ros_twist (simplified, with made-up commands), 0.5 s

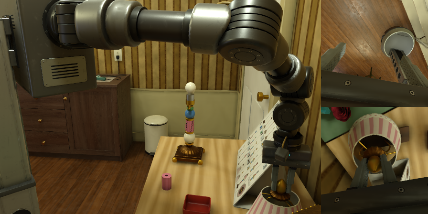R 460 -582 931, 0 -1 -100, -58 82 0, 25. L 333 476 1273, 0 0 -100, 0 -100 0, 110. Base. Camera -174 -912 1364, 56 77 -31, 81 -59 -1

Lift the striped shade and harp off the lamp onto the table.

right_twist: {linear: {x: 0.001, y: -0.001, z: -0.019}, angular: {x: 0.00, y: 0.00, z: 0.00}}
right_gripper: {position: 0.000}
left_twist: {linear: {x: 0.000, y: 0.000, z: 0.000}, angular: {x: 0.00, y: 0.00, z: 0.00}}
left_gripper: {position: 0.110}
cmd_vel: {linear: {x: 0.000, y: 0.000}, angular: {z: 0.000}}
